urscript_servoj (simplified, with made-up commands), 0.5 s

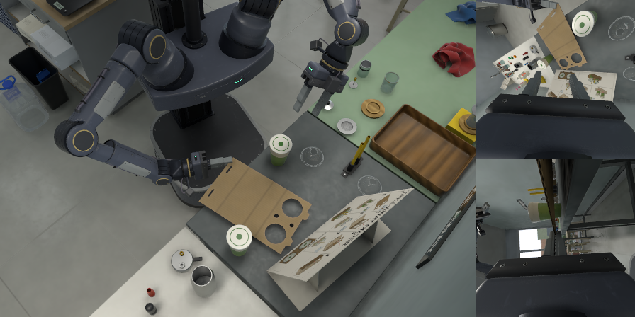R joints 60 85 21 101 48 51 -86, 379 -95 695, 32 95 -1, 0 -1 -100, 1. L joints -32 24 -32 98 33 54 151, 496 85 1004, 19 -56 -80, 27 82 -51, 56. Torso joints 460. Base. Camera 981 -415 1911, -43 25 -87, 50 87 1
right: servoj([1.0425, 1.4792, 0.3675, 1.7667, 0.8328, 0.8903, -1.5019])
right: rq_move(254)
left: servoj([-0.5540, 0.4159, -0.5588, 1.7017, 0.5817, 0.9486, 2.6272])
left: rq_move(124)
set_torso([0.460])
set_base([0.000, 0.000, 0.0000])

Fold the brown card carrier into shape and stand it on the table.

right: servoj([1.0740, 1.3038, 0.4876, 1.9988, 0.9339, 0.7857, -1.5076])
right: rq_move(255)
left: servoj([-0.2372, 0.5228, -0.4105, 1.7158, 1.0423, 0.9859, 2.3259])
set_base([0.000, 0.000, -0.0003])
